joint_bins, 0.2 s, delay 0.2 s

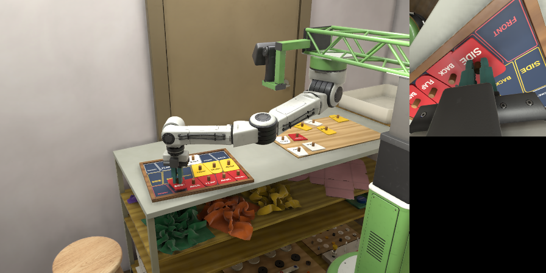R joints -109 80 84 52 -79 -89 -88, 441 621 45, 0 0 -100, 56 83 0, 12. Torso joints 365. Base. Camera -736 1030 762, 84 -38 -39, -42 -91 -3

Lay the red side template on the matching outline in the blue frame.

129 127 128 127 129 129 129 1 128 128 128 128
